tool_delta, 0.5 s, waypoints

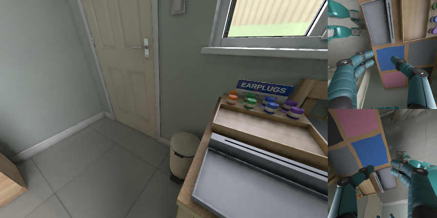R 471 -80 -128, 1 100 0, -72 1 -70, 37, tips 0 -28 146, 12 26 146, -12 26 146. L 296 -74 55, 1 100 0, 72 0 70, 38, tips 0 28 146, 12 -27 146, -12 -27 147. Base. Head 46 31. Camera 277, 0 52 85, 100 0 0

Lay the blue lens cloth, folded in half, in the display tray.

R502499501500500500499t500500500i500500500m500500500 L497501501500500500499t500500500i500500500m500500500 B510435572
